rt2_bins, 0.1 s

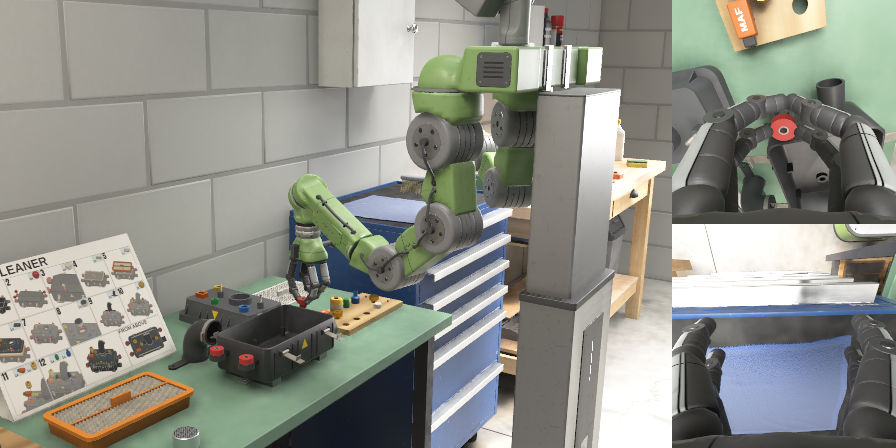R 422 -561 1060, 0 0 -100, 0 100 0, 126, tips 18 -74 147, 18 74 147, -18 74 147, -18 -74 147. L 473 108 889, 0 0 -100, -97 26 0, 0, tips 18 7 142, 18 -4 140, -18 -18 146, -18 18 146. Base. Camera -571 1535 1480, 55 -81 -23, -83 -56 1

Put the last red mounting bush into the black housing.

0 128 128 128 128 128 128 0 128 128 128 128 128 128 128 128 128 128 128 128 128 128 127 128 128 128 237 128 133 130 128 121 131 128 120 132 128 136 132 128 128 128
